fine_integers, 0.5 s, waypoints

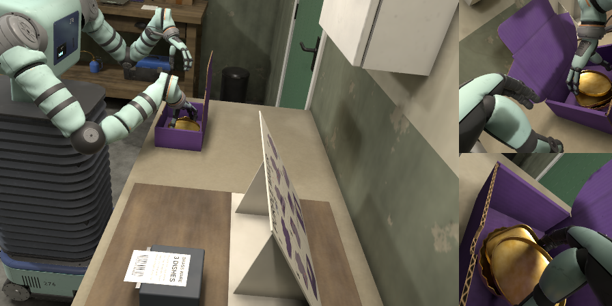R 485 2 37, 1 2 -100, 53 85 2, 81, tips 13 -16 100, 17 95 101, 4 95 102. L 437 194 176, 5 -29 -96, -83 52 -20, 56, tips 13 -5 105, 17 -73 106, 3 -73 105. Base. Camera 632 -1162 657, 2 85 -53, 99 4 10
48455,234,3702,8701,30135,307,8060,1298,-1627,10022,1740,9452,10124,369,9500,10241,43698,19418,17590,14339,-26581,4279,5588,1286,-466,10474,1743,-7301,10558,293,-7325,10514,0,0,0

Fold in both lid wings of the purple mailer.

47670,-2469,10638,5607,30308,1234,7030,1286,-106,10420,1738,7908,10532,371,7914,10547,46218,18550,19072,11651,-28330,4672,5100,1290,-958,10474,1742,-7085,10558,308,-7107,10514,7,-2,-3
